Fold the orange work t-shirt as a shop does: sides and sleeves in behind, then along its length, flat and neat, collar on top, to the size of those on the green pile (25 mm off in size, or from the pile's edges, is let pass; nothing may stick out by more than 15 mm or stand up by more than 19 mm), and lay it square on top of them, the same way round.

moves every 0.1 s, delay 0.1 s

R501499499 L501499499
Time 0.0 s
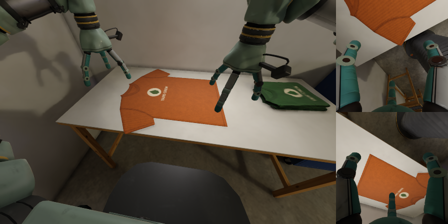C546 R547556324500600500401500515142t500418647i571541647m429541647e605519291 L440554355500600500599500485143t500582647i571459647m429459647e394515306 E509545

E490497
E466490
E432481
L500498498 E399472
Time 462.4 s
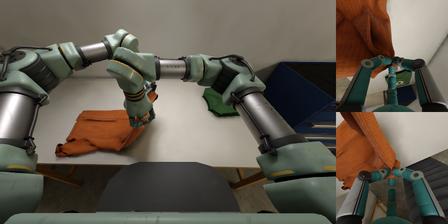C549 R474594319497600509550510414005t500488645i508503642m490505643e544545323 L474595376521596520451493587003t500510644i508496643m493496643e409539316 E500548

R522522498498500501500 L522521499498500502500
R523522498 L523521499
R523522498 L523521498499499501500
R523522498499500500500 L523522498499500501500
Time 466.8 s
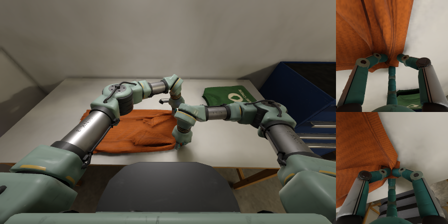C549 R514641318496600500550502413005t500488644i508503642m490505643e586578314 L515641375514599509451499587030t500523647i519489647m481489647e456567322 E500548

R499499499500500505500 L500491498t500505500i504498500m496497500
R500499499500500505500 L500487499
R500499499500500505500 L499481499
R500499499501500505500 L498475499
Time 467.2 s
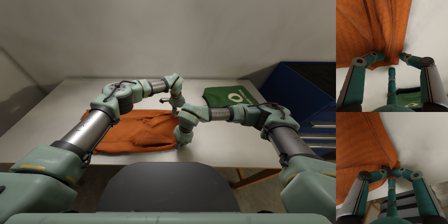C549 R514641318490600500550505413005t500488644i508503642m490505643e589580312 L515639375514599509451499587041t500528647i525486647m476486647e456566323 E500548

R500499499501500505500 L496472498499500499500
R500500499500500505500 L493471498
R500500499500500505500 L490470498499500498500
R499500499500500506500 L487470498499500497500
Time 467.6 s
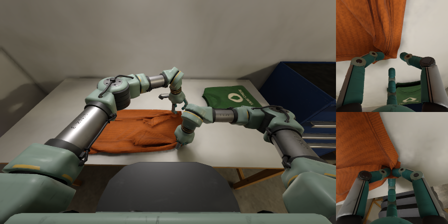C549 R514641318485599500549508413005t500488644i508503642m490505643e592581310 L515631375514599508451500587042t500529647i525486647m475485647e453560324 E500548

R499499499500500506500 L483471497499500497500
R500499499500500506500 L481473496499500497500
R500499499500500505500 L478478497499500497500
R500499499500500505500 L475482497499500497500
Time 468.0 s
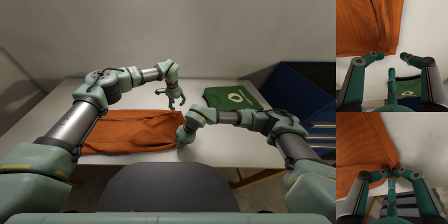C549 R514641318478598500549511413005t500488644i508503642m490505643e596584307 L510622374517598507451502587042t500529647i525486647m475485647e446555324 E500548

R500499499500500505500 L472486496499500497500
R500499499500500505500 L469488495499500497500
R499499499500500504500 L467490494499500497500
R500500499500500504500 L465491494499501497500
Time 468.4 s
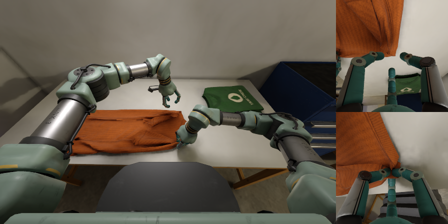C549 R514641318473596500548514413005t500488644i508503642m490505643e599585304 L502617374521598507451505587042t500529647i525486647m475485647e436552324 E500548

R500499499500500504500 L464493494499501497500
R500500499500500504500 L464494494499500497500
L467496494
R500499499501500503500 L470497494500500498500
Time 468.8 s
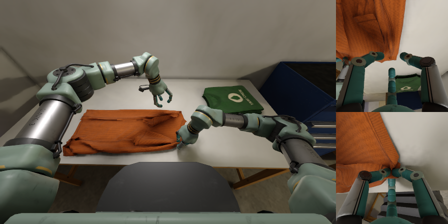C549 R514641318468595500547516413005t500488644i508503642m490505644e601587302 L491615372524597505452507587042t500529647i525486647m475485647e423552322 E500548

R500499499 L480498495
hold
R500499499500500500500 L497499498
R500499499 L499499499
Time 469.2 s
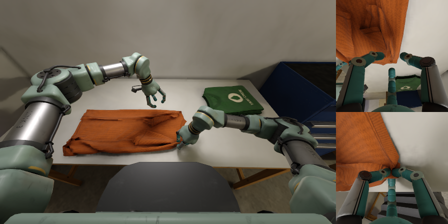C549 R514641318466594501547518414005t500488644i508503642m490505644e602588301 L483614371526596505452508587042t500529647i525486647m475485647e416552320 E500548

hold
hold
hold
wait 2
R501498499 B500501500
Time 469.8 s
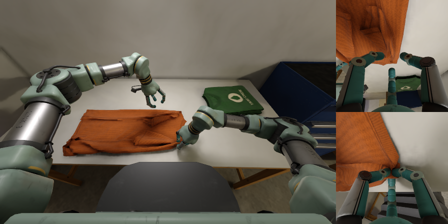C549 R514641318466594500547517413005t500488644i508503642m490505644e602587301 L483615371526596505452508587042t500529647i525486647m475485647e415552320 E500548

R503498499 B500503500
R504498499 B500504500
R504499499 B500505500
R506499498 B500506500
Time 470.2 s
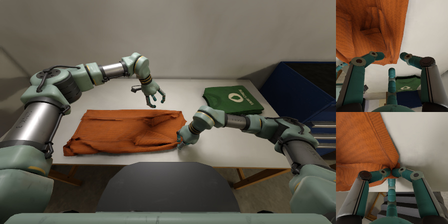C549 R515641318466594500547517413005t500488644i508503642m490505644e602587301 L483615371526597505452508587042t500529647i525486647m475485647e415552320 E500548

R508499498 B500507500
R509499499 B500508500
R510499499 B500509500
R511499499 B500510500
